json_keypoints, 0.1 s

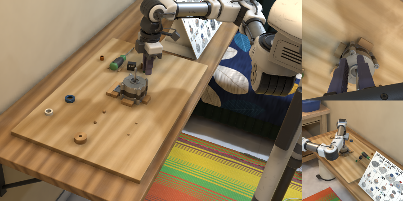R 651 32 130, 0 0 -100, -86 51 0, 17. Base. Camera -33 1008 898, 44 -66 -60, -79 -61 9
{"arm": {"points": [651.0, 32.5, 249.6, 666.5, 22.8, 129.6, 635.1, 41.7, 129.6]}, "base": [0.0, 0.0, 0.000]}

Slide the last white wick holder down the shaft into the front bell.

{"arm": {"points": [660.1, 48.8, 289.6, 686.1, 34.3, 169.6, 633.7, 62.7, 169.6]}, "base": [0.1, 0.0, 0.000]}
